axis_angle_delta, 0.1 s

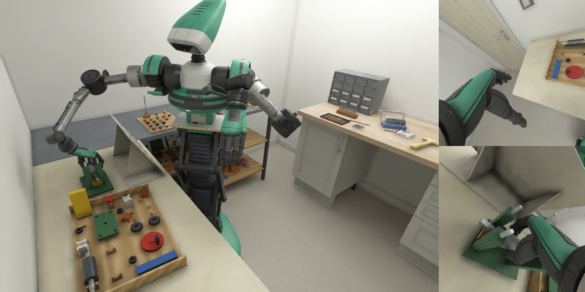R 303 -459 945, 6 6 -100, -73 69 -1, 35, tips 14 22 124, 25 71 125, 6 72 125, -10 43 55, -21 42 51. L 495 225 1235, 0 0 -100, -100 0 0, 96, tips 15 12 123, 21 -106 124, 4 -106 125, -13 -107 122, -28 -104 102. Base. Camera 1167 325 1631, -86 -16 -48, -19 98 2

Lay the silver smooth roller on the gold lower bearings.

right position: 0.5 0.5 0.4; rotation: -0.71 -0.67 -0.25 0.3; gripper: 2.0; thumb: 0.5 4.2 -1.7; index: -0.3 -2.1 -0.6; middle: -0.1 -2.2 -0.9; ring: 0.0 0.0 0.0; little: 0.0 0.0 0.1
left position: 0.1 0.2 0.0; rotation: -0.97 0.24 -0.06 0.1
base: 0.0 0.0 0.0
